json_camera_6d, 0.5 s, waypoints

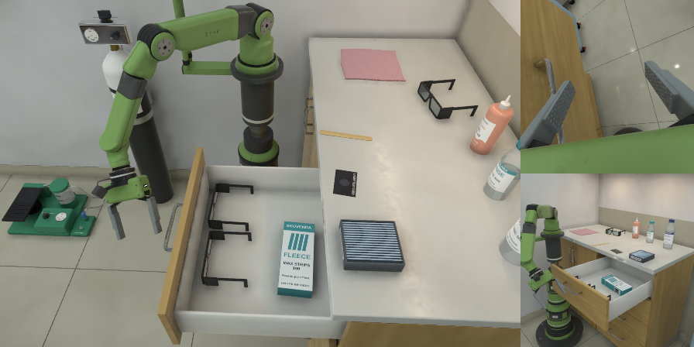R -317 150 977, 23 97 11, -94 18 30, 104. Camera 898, -1 -68 -73
{"arm": {"position": [-0.317, 0.150, 0.977], "rotation": [-0.270, 0.171, -0.948, -0.936, 0.184, 0.300], "gripper": 0.104}}

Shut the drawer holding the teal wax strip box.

{"arm": {"position": [-0.282, 0.150, 0.977], "rotation": [-0.270, 0.171, -0.947, -0.936, 0.184, 0.300], "gripper": 0.104}}
